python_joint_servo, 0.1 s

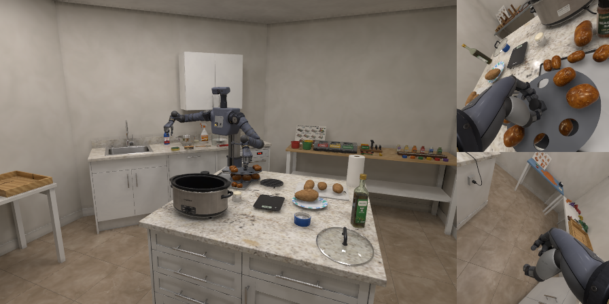R joints 64 69 -53 117 69 -72 30, 519 -291 288, 0 0 -100, 97 26 0, 22, tips 15 21 124, 15 73 126, 7 43 74, -10 40 66, -21 39 59. L joints -10 46 29 102 24 -82 40, 408 615 129, 0 -1 -100, -59 -81 1, 22, tips 16 -28 124, 23 -65 125, 6 -65 124, -10 -40 58, -21 -40 53. Torso joints 865. Base. Camera 1972 1982 715, -69 -69 -22, -71 71 0
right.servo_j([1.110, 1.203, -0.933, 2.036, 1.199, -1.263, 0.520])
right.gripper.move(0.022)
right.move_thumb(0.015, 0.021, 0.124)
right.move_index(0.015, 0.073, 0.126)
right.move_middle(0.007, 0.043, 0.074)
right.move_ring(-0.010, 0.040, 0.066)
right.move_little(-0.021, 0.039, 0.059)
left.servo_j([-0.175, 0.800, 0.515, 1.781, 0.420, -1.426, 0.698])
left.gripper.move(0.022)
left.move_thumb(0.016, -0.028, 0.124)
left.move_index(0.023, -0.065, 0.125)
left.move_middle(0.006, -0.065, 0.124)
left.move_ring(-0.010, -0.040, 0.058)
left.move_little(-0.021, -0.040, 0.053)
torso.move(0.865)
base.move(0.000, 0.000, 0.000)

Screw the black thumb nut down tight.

right.servo_j([1.111, 1.201, -0.934, 2.036, 1.197, -1.264, 0.521])
right.move_middle(0.007, 0.043, 0.075)
right.move_little(-0.022, 0.039, 0.059)
left.servo_j([-0.305, 0.867, 0.619, 1.710, 0.791, -1.209, 0.204])
left.gripper.move(0.007)
left.move_thumb(0.015, -0.041, 0.120)
left.move_index(0.022, -0.059, 0.123)
left.move_middle(0.006, -0.061, 0.123)
left.move_ring(-0.010, -0.041, 0.057)
left.move_little(-0.021, -0.041, 0.051)
